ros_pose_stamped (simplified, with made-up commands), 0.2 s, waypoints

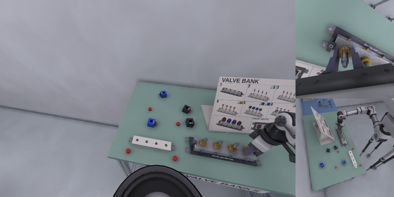R 539 -400 62, -1 0 -100, -66 75 1, 30. Base. Camera 248 15 614, 68 13 -72, 19 -98 0
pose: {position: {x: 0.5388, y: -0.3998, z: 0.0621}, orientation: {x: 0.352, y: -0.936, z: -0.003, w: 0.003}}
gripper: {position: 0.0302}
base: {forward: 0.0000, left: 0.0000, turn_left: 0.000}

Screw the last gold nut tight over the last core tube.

pose: {position: {x: 0.5423, y: -0.4006, z: 0.0622}, orientation: {x: 0.097, y: -0.995, z: -0.002, w: 0.002}}
gripper: {position: 0.0202}
base: {forward: 0.0001, left: -0.0001, turn_left: 0.000}
